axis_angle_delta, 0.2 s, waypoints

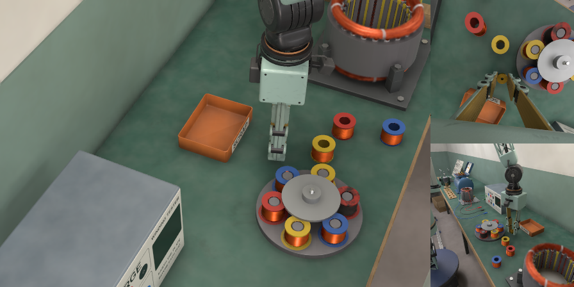R 531 548 45, 0 0 -100, -95 -30 0, 30. Camera -368 262 1066, 61 29 -74, 42 -91 -1

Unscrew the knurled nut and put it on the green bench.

position: 0.0 -0.1 -1.2; gripper: 2.1
